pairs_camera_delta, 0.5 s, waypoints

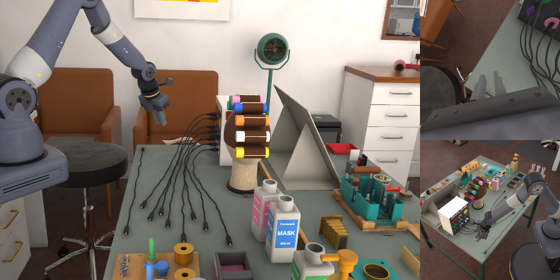R -189 -71 1501, 20 78 60, 80 22 -55, 19. Base. Camera 545, 4 -95 -32

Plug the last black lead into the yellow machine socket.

position x=-73 y=+61 z=+14 rotation rx=+1.1 ry=-27.1 rz=-9.1 | base forward=+0 left=+0 turn_left=+0.0
